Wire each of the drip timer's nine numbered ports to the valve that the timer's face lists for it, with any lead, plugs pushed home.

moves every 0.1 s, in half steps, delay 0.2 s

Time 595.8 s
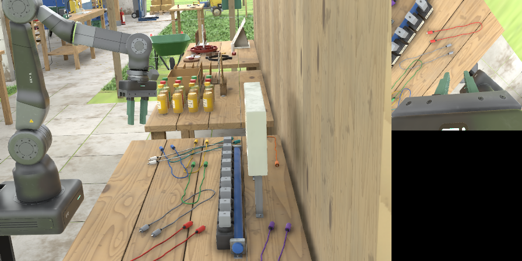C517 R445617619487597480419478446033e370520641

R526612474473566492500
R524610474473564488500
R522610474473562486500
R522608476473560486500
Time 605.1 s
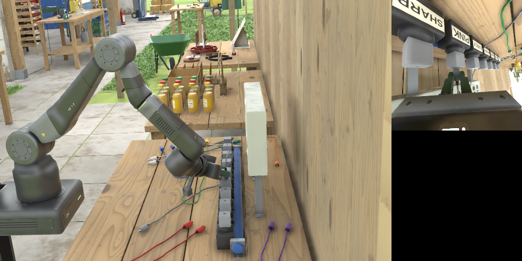C517 R510668650561548564428500569028e433555622

hold
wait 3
R489492491
R479482479
R461470463498498498500
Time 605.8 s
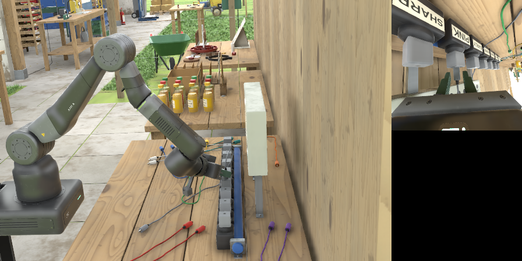C517 R510668650561548564428499569028e432555622

R451464453494496494500
R459474459483488487500
R472490474470478478500
R479502479460468469500
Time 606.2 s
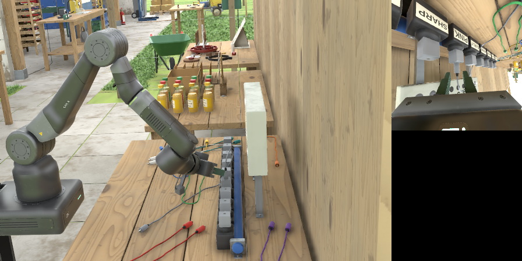C517 R502661641561548563426505567028e425548617

R476506478451462463500
R474506476449458461500
R472506476447456461500
R472506476449454461500
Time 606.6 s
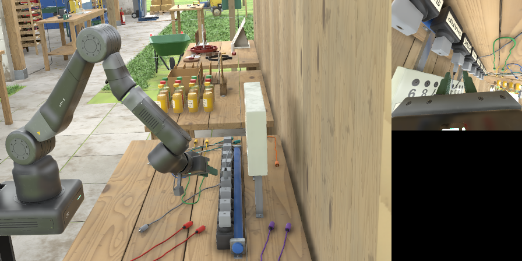C517 R497662636557554562418541540028e422546616

R472506476449454461500
R472508476451452463500
R472508476451450463505
R474508476451448463500
